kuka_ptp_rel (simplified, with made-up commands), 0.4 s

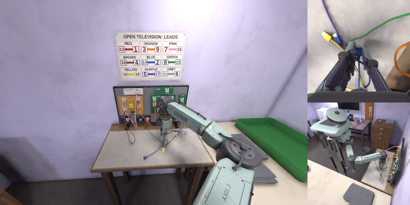R joints 57 95 -83 93 97 -96 -70, 756 -94 51, -1 2 -100, 96 29 0, 13. Torso joints 601. Base. Head -3 27. Camera 247 -5 560, 89 -5 -45, -5 -100 0

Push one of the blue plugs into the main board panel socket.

PTP_REL {A1 -0.26, A2 1.08, A3 1.57, A4 -0.72, A5 1.09, A6 -1.58, A7 -0.13}
GRIP(0.5)
